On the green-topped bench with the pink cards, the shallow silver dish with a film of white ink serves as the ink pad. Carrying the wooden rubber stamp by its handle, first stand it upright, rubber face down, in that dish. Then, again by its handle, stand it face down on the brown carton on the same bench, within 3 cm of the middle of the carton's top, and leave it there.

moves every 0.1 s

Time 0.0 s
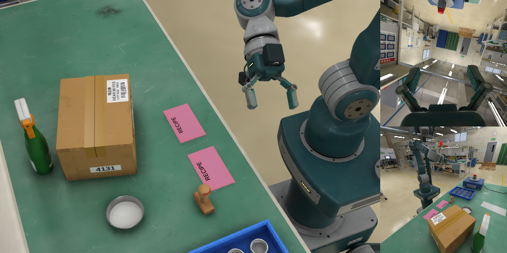C550 R538661393514536408594525524070

R500499501
R499502501501500501500
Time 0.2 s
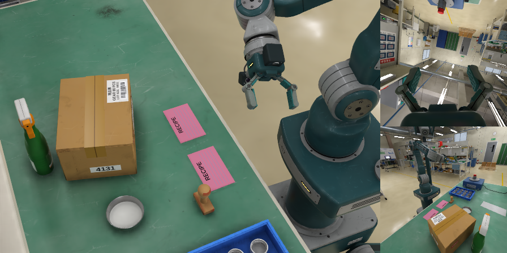C550 R537661393514536408594525524070

R498508502503500502500
R495518503507499505500
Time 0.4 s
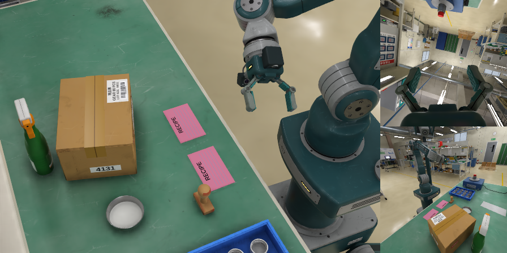C550 R537664393513540409593526525070

R492530504511498508500
R491540506515497511500
